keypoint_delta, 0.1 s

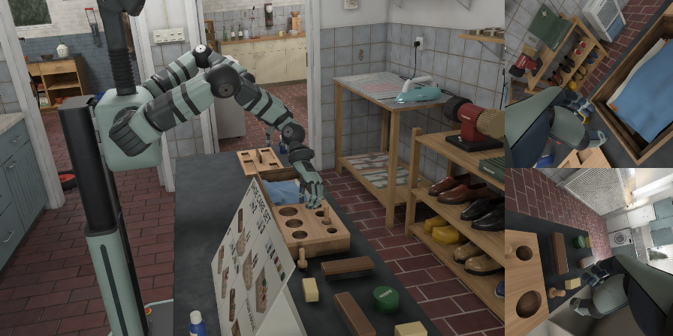R 113 549 1023, -24 95 -20, 58 -3 -81, 33, tips 12 17 104, 18 61 105, 4 62 105, -10 62 102. L 46 546 1516, -21 98 -3, -97 -21 -15, 36, tips 13 -15 105, 18 -63 105, 4 -64 105, -11 -64 102. Base. Camera 728, -3 39 92, 100 8 0

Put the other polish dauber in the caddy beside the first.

R492502484510505518502504503t500500500i500500500m500500500r500500500 L500500500496499499505501500t500500500i500500500m500500500r500500500 B500500500
